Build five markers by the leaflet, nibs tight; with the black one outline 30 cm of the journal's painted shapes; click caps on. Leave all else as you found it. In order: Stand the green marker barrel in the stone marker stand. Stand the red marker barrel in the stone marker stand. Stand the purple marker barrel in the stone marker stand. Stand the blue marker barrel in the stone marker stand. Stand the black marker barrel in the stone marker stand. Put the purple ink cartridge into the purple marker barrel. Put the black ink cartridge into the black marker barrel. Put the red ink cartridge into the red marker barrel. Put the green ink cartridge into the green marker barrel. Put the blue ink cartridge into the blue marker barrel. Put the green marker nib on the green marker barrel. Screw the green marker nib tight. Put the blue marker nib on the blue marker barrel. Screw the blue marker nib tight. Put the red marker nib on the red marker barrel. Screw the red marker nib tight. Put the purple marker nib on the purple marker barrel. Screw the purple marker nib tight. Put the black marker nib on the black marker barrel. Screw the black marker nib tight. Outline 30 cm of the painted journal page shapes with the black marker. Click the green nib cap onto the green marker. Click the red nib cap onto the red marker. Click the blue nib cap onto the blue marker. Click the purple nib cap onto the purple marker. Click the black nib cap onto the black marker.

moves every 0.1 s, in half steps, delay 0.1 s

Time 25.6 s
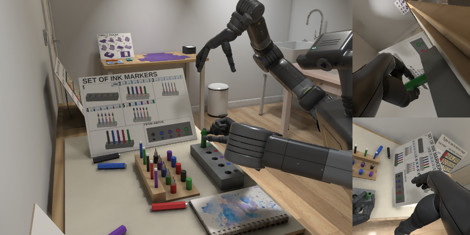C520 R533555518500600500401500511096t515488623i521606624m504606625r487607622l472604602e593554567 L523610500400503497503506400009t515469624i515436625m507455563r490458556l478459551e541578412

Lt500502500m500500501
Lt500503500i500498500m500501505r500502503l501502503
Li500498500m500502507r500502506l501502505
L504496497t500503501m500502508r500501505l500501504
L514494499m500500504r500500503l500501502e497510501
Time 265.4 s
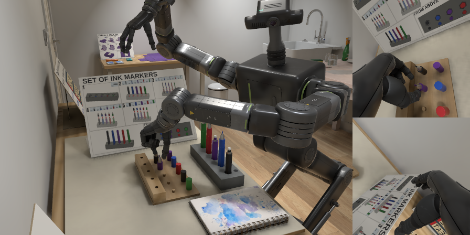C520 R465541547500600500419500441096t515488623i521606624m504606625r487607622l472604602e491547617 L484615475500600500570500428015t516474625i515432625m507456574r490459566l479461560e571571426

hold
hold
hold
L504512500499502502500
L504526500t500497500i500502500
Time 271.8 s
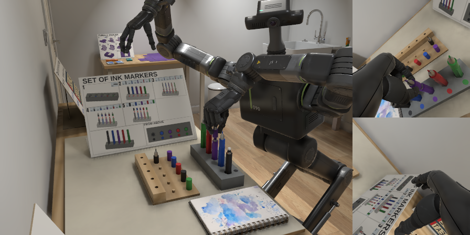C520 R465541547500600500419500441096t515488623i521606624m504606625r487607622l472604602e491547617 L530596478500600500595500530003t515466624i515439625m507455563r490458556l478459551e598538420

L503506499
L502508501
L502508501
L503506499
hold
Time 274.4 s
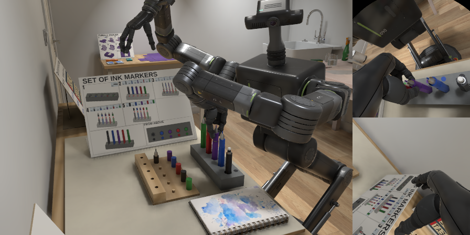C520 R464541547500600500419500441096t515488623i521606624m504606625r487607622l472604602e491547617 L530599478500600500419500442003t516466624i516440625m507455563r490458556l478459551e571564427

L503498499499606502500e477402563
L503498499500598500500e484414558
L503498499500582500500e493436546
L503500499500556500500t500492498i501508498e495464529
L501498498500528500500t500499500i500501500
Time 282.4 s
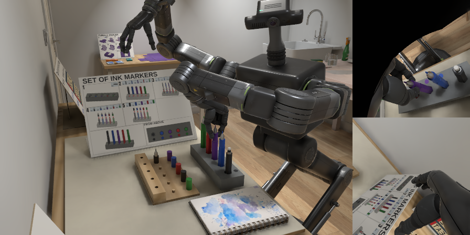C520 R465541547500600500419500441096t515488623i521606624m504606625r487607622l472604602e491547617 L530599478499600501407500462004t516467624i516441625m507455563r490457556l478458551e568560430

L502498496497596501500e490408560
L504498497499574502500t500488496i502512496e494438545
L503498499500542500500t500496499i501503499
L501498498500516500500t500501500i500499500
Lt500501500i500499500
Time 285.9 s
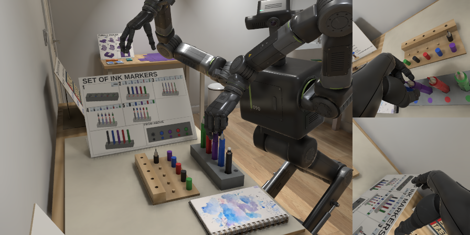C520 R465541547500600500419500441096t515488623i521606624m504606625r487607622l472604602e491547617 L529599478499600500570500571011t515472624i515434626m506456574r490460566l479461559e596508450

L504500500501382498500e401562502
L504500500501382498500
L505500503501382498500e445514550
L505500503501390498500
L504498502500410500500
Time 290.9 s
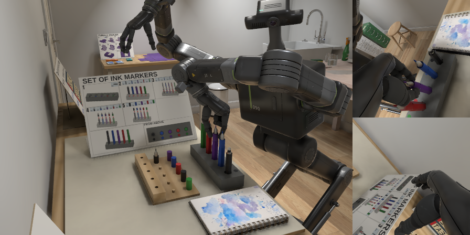C520 R465541547500600500419500441096t515488623i521606624m504606625r487607622l472604602e491547617 L530600478500600500406500535007t516469624i516439626m507455563r490457556l478458551e565542442

L503498499500456500500t500503500i500497500
L503498499499426502500t500504500i499497500e512498486
L503498499500402500500t500502500i499496500m500500502r500501502l500501501
L504496497500386500500m500500504r500502506l500501503e539500458
L504498497502384501500m500501505r500501504l501503504e551494453
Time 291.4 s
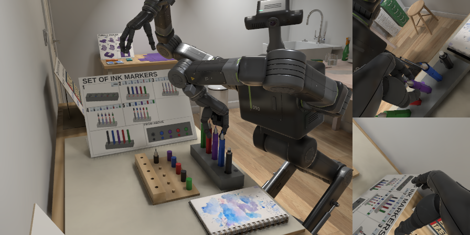C520 R464541547500600500419500441096t515488623i521606624m504606625r487607622l472604602e491547617 L530600478499600500401499490012t515473624i515435626m507455563r490457556l478458551e568542439

L503498499502384501500i500500499m500501508r500503504l501502505e563508439
L502498501502384501500r500502504l500500503e567542423
L503496499502384501500m500500505l500500503e580548425
L504498497502382501500l500500503e589542430
L503496499502382501500m499500502r500500502l500500502
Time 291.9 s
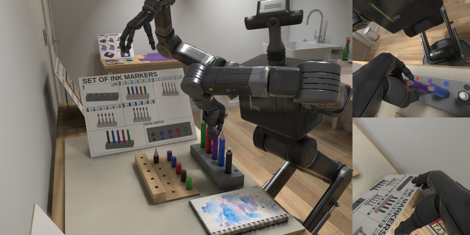C520 R465541547500600500419500441096t515488623i521606624m504606625r487607622l472604602e491547617 L530600478500600499456499410012t515473624i515434625m507456572r490461563l478460557e583547423

L504496502502382501500l501500502e598478467
L504498502501386503500r500499501
L504498500501390503500r500499501e579430509
L504498500501396503500
L502496501501406503500e547392556
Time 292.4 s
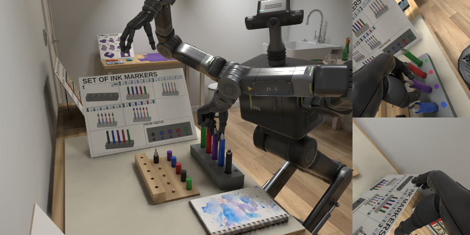C520 R465541547500600500419500441096t515488623i521606624m504606625r487607622l472604602e491547617 L530600478501600500552499415012t515473624i515433625m506457574r490460566l479461560e605540416

L503496504499414502500
L502498501499424502500
L504496500499440502500e503388620
L504498500500450500500e496412614
L504498500500452500500e494448577
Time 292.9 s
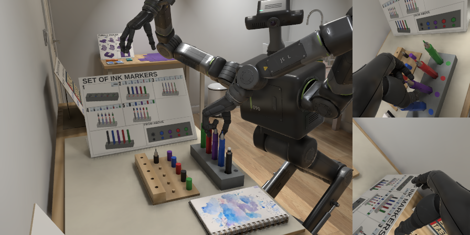C520 R465541547500600500419500441096t515488623i521606624m504606625r487607622l472604602e491547617 L530600478500600500595500469012t515473624i515433625m506457574r490460566l479461560e612512438

L503500499500452500500e492478539
L501498498500444500500e487490520
L501498498500428500500e473496515
L502496501502416501500e458502511
L502496501501402503500e437512507
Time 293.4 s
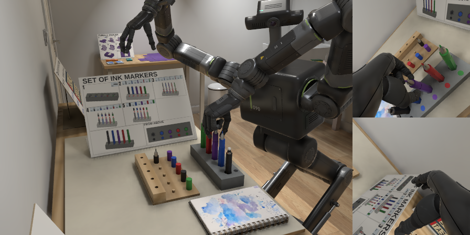C520 R465541546500600500419500441096t515488623i521606624m504606625r487607622l472604602e491547616 L530600478500600500599500517012t515473624i515433625m506457574r490460566l479461560e609505449

L500498500500390500500e413524505
L500500500500384500500e396540502
L503500499500384500500e392554498
L504500500500382500500e394566494
L506500501501382498500
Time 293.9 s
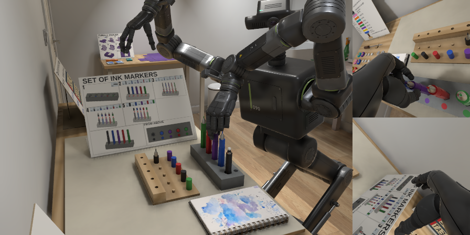C520 R464541547500600500419500441096t515488623i521606624m504606625r487607622l472604602e491547617 L529599478499600500545501589012t515473624i515433625m506457574r490460566l479461560e588512450

L506500501501382498500
L504498502501384498500e452508549
L504498502501398498500
L503498499500420500500t500499500
L503500499502454501500t499493500i500506500
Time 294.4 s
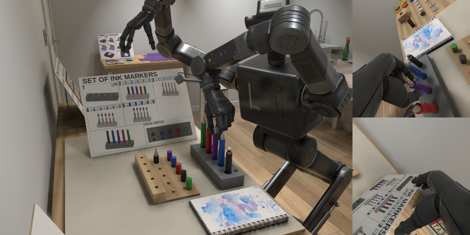C520 R465541547500600500419500441096t515488623i521606624m504606625r487607622l472604602e491547617 L530599478500600499450500587012t515473624i515433625m506457574r490460566l479461560e573519457

L501500498502480501500t499497500i500504500
L503498499t500495499i501505499m500500499r500500499l500500499
Lt500498500i500502500m501500500r499500500
Lt500499500
Lt500496499i500504499
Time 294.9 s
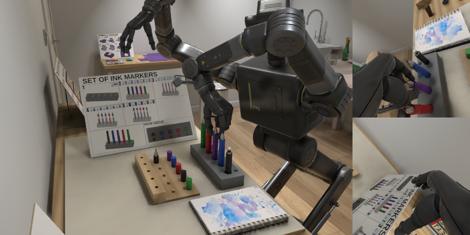C520 R465541547500600500419500441096t515488623i521606624m504606625r487607622l472604602e491547617 L530599478500600500433500574006t515468624i516438625m506456574r490460565l479461559e571520458

Lt501490497i502511497m500500497r500500497l500500498
L503498499500512500500t502485495i503515495
L503498499500536500500m499500497l501500497
L503498499500564500500t502484495i502515495m500500497r500500497
L503498499500586500500m500500497l501499498e528486483
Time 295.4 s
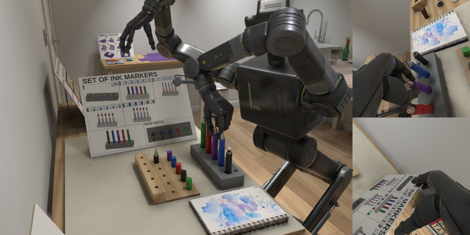C520 R464541547500600500419500441096t515488623i521606624m504606625r487607622l472604602e491547617 L530599478500600500441500581004t515467624i516440625m507456571r490460563l479461557e572519457

L504498500500602500500m500500497r500500497l501499498
L503498499500606500500i502514495m500500497r500499497l500500498
L503498499500608500500m500500497l500500498e543512430
L503498499499608502500e547530414
L503498499501608503500m500500497r500499498l500499498
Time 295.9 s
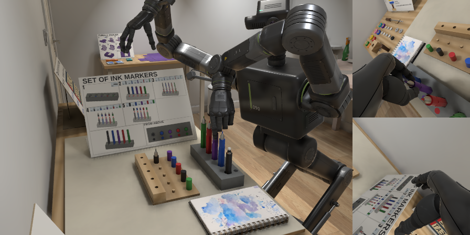C520 R465541547500600500419500441096t515488623i521606624m504606625r487607622l472604602e491547617 L530599478500600500522500598003t515467624i516440625m507456567r490460559l479460554e581518447

L503498499500606500500
L502498501500608500500e574546415
L504498502500608500500m500499498r500499499l500499499
L504498500502606501500e578564424
L504498497502600501500
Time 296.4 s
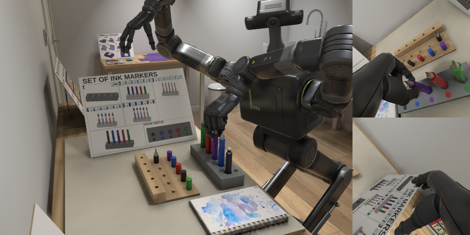C520 R465541547500600500419500441096t515488623i521606624m504606625r487607622l472604602e491547617 L530600478500600499592500539003t515467624i516440625m507456563r490459557l478459552e598530425

L501498498502594501500t501485495r500499499
L501498498502590501500
L501498498502588501500
L501498498500590500500e489592471
L500498500501594498500e464614474
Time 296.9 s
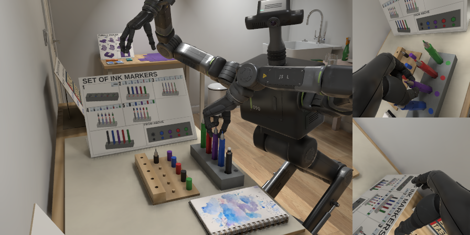C520 R465541547500600500419500441096t515488623i521606624m504606625r487607622l472604602e491547617 L530600478500600499591500458004t515467624i516440625m507455562r490457556l478458551e609545413

L503500499501596498500
L503498499503592499500
L502498501500586500500
L502498501500580500500
L502498501500574500500t500490497i501510497
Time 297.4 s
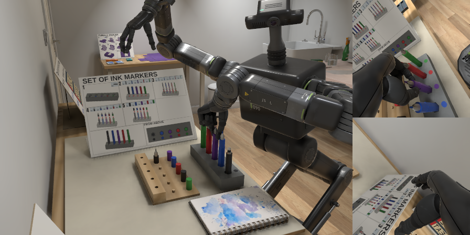C520 R465541547500600500419500441096t515488623i521606624m504606625r487607622l472604602e491547617 L530599478500600500535500406004t515467624i516440625m507455562r490457556l478458551e598565411

L503500499500564500500i502510497e447510521
L503500499500556500500t499488496i502511496
L503498499499550502500t498487495i502513495
L502498501499538502500t498485495i502515494
L502498501500520500500
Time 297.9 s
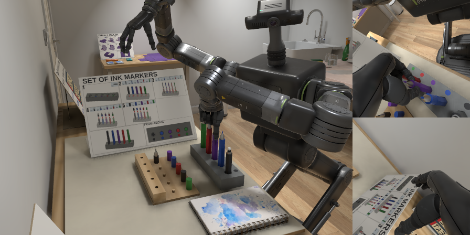C520 R465541547500600500419500441096t515488623i521606624m504606625r487607622l472604602e491547617 L530600478499600500481500402003t517466624i516439625m507455562r490457556l478458551e586568416

hold
Li503515495
hold
Lt497489497i502512496
Lt499496499i500505499
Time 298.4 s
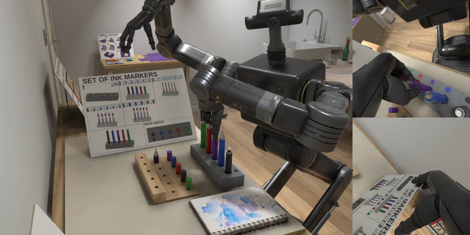C520 R465541547500600500419500441096t515488623i521606624m504606625r487607622l472604602e491547617 L530600478500600500472500404003t518466624i516439625m507455562r490457556l478458551e583569417

Lt500501500i499500500
Lt500501500i500499500
Lt500502500i500498500
Lt499502500
Lt499503500i500497500
Li500498500m500500501r500500501l500500501
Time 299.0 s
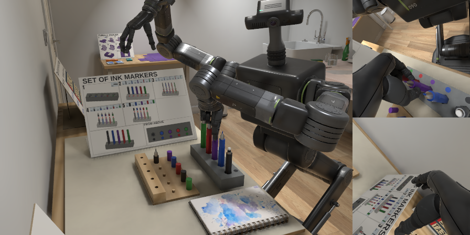C520 R465541547500600500419500441096t515488623i521606624m504606625r487607622l472604602e491547617 L530599478500600500472500404008t518469624i515437625m507455562r490457556l478458551e583569417

Lt499503500i500498500m500501505r500500503l501502503
Lt498502500m500500507r500501503l500501503
L503492499t498503500i500498500m500501508r500502507l501502505
L503480499i500498500
L500466500500496500500m500501504r500500504l500500503
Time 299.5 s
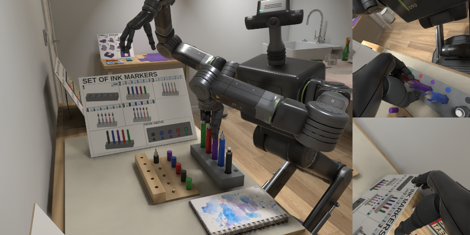C520 R465541547500600500419500441096t515488623i521606624m504606625r487607622l472604602e491547617 L530599478500600500472500404013t516473624i515433625m507456570r490459561l478460556e583569417

L495452502498490499500m499500502r500500502l500500502e497470505
L482452504500482500500m499500502r500500502l500500502e496466507
L462466507500474500500m500500502
L445486509500466500500
L432502511499462502500
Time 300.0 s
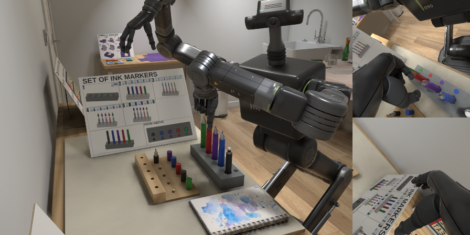C520 R465541547500600500419500441096t515488623i521606624m504606625r487607622l472604602e491547617 L524590479500600500486500401014t515474624i516432625m506457574r490459565l478461559e582562419

L431514510499462502500
L432520511499462502500
L435526510500462500500
L437528511501462503500e481502514
L437532511501460503500e480500516
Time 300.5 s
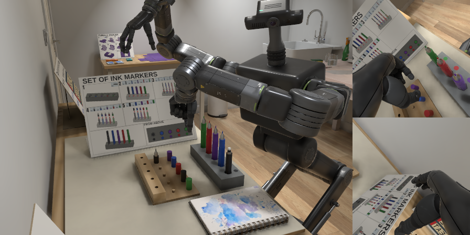C520 R465541547500600500419500441096t515488623i521606624m504606625r487607622l472604602e491547617 L506594481501600500520500402014t515474624i516432625m507457574r490459566l478461559e575562423

L437532511499460502500e479500518
L438536509499462502500e472504521
L440538510499462502500e475506521
L443540508501462503500e476510519
L448542508501464503500e479510518
